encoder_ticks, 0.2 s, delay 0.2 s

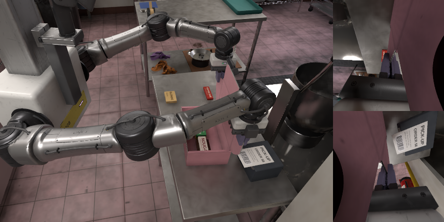R joints 103 3 -94 31 100 -100 -72, 701 -94 207, 0 0 -100, 98 19 0, 2. L joints 108 31 -98 68 104 -97 -43, 639 230 207, 0 0 -100, -98 -18 0, 2. Torso joints 238. Base. Camera 530 -600 778, -10 72 -69, 99 14 0
3223,2079,979,2402,3181,914,1229,2,3275,2397,928,2818,3231,949,1562,2,238,0,0,2048

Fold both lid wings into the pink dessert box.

3226,2128,989,2514,3182,922,1455,0,3281,2411,927,2862,3236,953,1755,0,238,0,0,2048
